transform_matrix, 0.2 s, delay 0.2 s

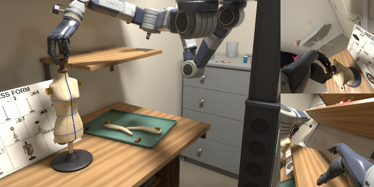R 484 -98 465, 38 55 -74, 57 49 66, 96, tips 15 -12 123, 21 106 124, 4 106 125, -13 107 122, -28 104 102. L 499 392 396, 0 -1 -100, 3 -100 1, 20, tips 16 -28 124, 24 -63 125, 6 -63 125, -10 -42 57, -22 -42 51. Base. Camera -227 1043 560, 51 -81 -30, -85 -52 -3
right matrix: -0.729 0.567 0.383 0.484 0.673 0.494 0.551 -0.098 0.123 0.659 -0.742 0.465; gripper: 0.096; thumb: 0.015 -0.012 0.123; index: 0.021 0.106 0.124; middle: 0.004 0.106 0.125; ring: -0.013 0.107 0.122; little: -0.028 0.104 0.102
left matrix: 1.000 0.025 -0.004 0.499 0.025 -1.000 -0.011 0.392 -0.004 0.011 -1.000 0.396; gripper: 0.020; thumb: 0.016 -0.028 0.124; index: 0.024 -0.063 0.125; middle: 0.006 -0.063 0.125; ring: -0.010 -0.042 0.057; little: -0.022 -0.042 0.051
base: 0.000 0.000 0.000

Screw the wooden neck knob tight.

right matrix: -0.729 0.567 0.383 0.484 0.673 0.494 0.550 -0.098 0.123 0.659 -0.742 0.465
left matrix: 0.743 -0.669 0.000 0.499 -0.669 -0.743 -0.003 0.393 0.002 0.002 -1.000 0.396; gripper: 0.005; thumb: 0.017 -0.041 0.120; index: 0.023 -0.056 0.123; middle: 0.006 -0.057 0.123; ring: -0.011 -0.042 0.057; little: -0.021 -0.041 0.051
